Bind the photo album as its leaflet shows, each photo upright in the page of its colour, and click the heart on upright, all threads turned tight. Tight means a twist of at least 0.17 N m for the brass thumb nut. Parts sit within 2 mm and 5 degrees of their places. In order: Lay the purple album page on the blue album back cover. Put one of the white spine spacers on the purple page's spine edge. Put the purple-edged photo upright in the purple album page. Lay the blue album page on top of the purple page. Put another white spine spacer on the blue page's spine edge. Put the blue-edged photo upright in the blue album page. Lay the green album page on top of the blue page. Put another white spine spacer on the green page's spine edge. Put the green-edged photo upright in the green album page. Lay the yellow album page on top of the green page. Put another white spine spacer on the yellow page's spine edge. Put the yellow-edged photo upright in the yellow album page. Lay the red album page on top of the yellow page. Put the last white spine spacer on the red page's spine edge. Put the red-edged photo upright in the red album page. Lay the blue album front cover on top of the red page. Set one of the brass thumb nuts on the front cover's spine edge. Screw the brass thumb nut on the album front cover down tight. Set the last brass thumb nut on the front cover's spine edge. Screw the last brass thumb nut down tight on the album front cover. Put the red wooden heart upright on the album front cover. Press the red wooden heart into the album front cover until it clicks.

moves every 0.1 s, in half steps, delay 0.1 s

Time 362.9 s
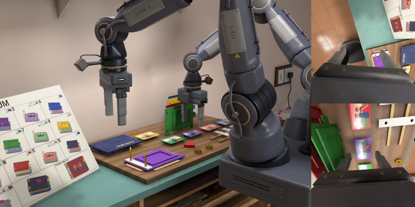C514 R534612629500600500570500428068e596505628 L474575514500600500460500592096e539482487

R504540499
R502534500
R504526499e491518511
R504516499
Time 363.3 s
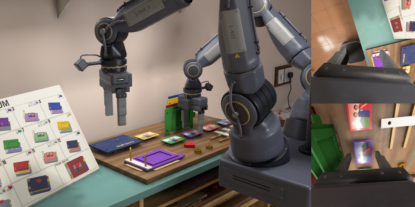C514 R534619630500600500570500428068e593509629 L473575514500600500460500592096e539482487

R502508500
R502504498500500500460
R502502500500500500460
R502500500500500500460
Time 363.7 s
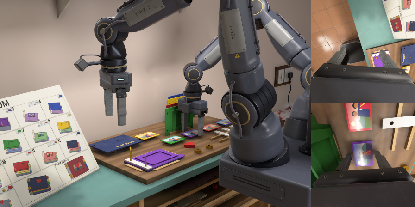C514 R534622629500600500570500428068e592510630 L474575514500600500460500592096e539482487

hold
R502498500500500500460
R502498500500500500490
R502498500500500500490
R502498500500500500490
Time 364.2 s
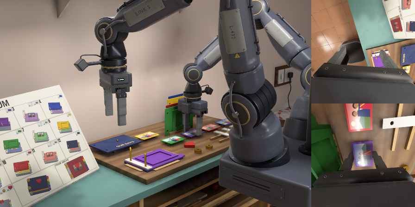C514 R534622630500600500570500428054e592510630 L474575514500600500460500592096e539482487

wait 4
R501480496
R499458490
R485444468
R472446443
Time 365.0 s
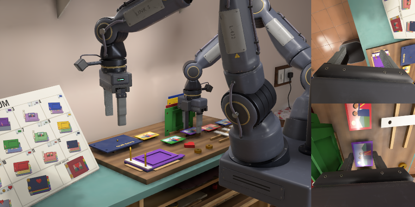C514 R534618629500600500570500428054e593508629 L473575514500600500460500592096e539482487

R456466415502500498500
R448490400503500495500
R445504393505500495500
R443506391504500497500
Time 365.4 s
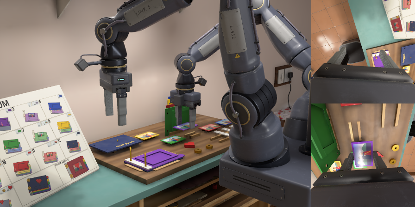C514 R525611613502600501570500428054e587506620 L474575514500600500460500591096e539482487

R443506391504500497500
R444506389
R447510394504500497500
R450514402
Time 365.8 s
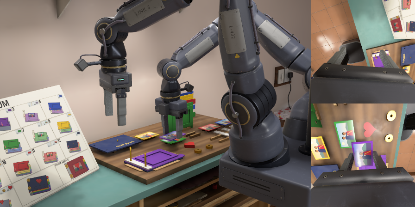C514 R513612590505600504569500428054e572511607 L473575514500600500460500592096e539482487

R459520421
R469524438500500500500
R483522462
R491516477
